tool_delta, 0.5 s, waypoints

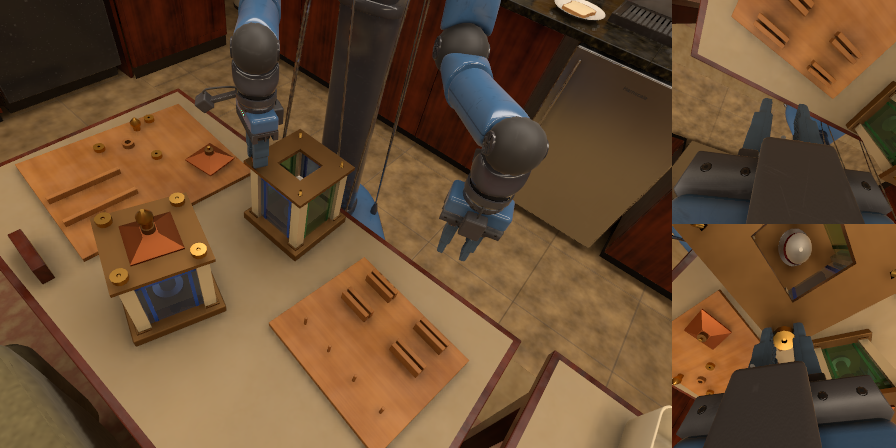R -80 569 622, 0 100 1, 43 1 -90, 23. L 276 545 417, 0 100 0, -93 0 37, 28. Base. Camera 765, 10 77 63, 99 -13 0

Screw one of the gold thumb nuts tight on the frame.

R500500499500500624492 L500500500500500500500 B500500500
